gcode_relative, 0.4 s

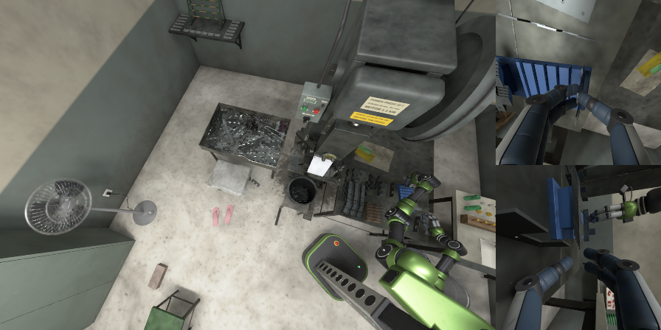R 684 4 754, 57 80 -21, 12 17 98, 16, tips 0 -17 145, 12 16 147, -12 16 146. L 787 234 772, 0 -21 -98, 77 62 -13, 0, tips 0 6 144, 12 -6 146, -12 -6 146. Base. Camera -281 757 2167, 15 31 -94, 76 -64 -9

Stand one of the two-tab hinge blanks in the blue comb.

T1 G91 G1 X0.0 Y0.0 Z0.0 A0.0 B0.0 C0.0 S15.7
T2 G91 G1 X0.2 Y0.0 Z-9.9
